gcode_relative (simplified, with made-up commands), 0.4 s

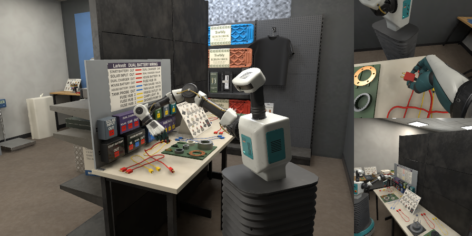R 406 -381 1007, -45 -19 -87, -26 96 -8, 11, tips 15 28 124, 16 64 125, 7 46 62, -10 43 56, -22 42 50. Base. Camera 774 1023 1453, -29 -93 -21, -95 30 -2

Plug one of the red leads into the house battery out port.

G91 G1 X-3.6 Y-60.8 Z-24.9 A-8.8 B-2.6 C19.6 S0.0
M100 (thumb) 1.5 11.7 -5.7
M100 (index) 2.3 -11.6 -6.3
